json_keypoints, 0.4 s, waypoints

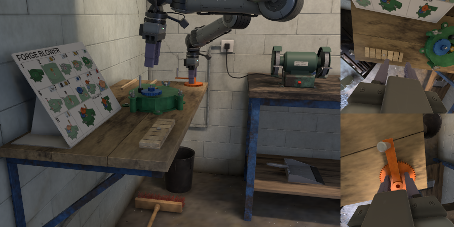R 311 -471 875, 0 -1 -100, 3 -100 1, 40. L 261 243 1070, 13 1 -99, 9 -100 0, 44. Base. Camera -130 1231 1217, 30 -91 -29, -95 -32 0
{"right": {"points": [310.8, -470.6, 994.6, 310.1, -441.4, 874.4, 311.8, -501.4, 874.8]}, "left": {"points": [246.1, 242.0, 1188.9, 264.0, 211.0, 1069.9, 258.3, 274.9, 1069.7]}, "base": [0.0, 0.0, 0.000]}

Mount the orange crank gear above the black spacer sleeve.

{"right": {"points": [310.3, -470.1, 994.0, 310.1, -460.7, 874.0, 310.6, -480.8, 874.1]}, "left": {"points": [246.0, 242.0, 1188.9, 264.0, 211.0, 1070.0, 258.3, 274.9, 1069.8]}}
